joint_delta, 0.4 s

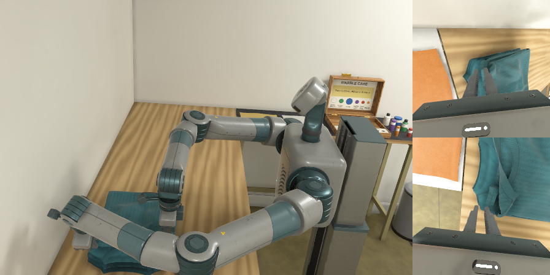R joints 102 -19 -97 71 -79 87 -94, 512 250 102, 3 -6 -100, 6 -100 6, 19. L joints 88 43 -82 67 -66 80 -155, 743 268 110, 5 -53 -85, 4 -85 53, 16. Torso joints 600. Base. Camera 389 1233 977, 2 -90 -44, -100 -5 6

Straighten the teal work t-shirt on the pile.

R526506538493519485494500 L592474429500439570548500 B500500500
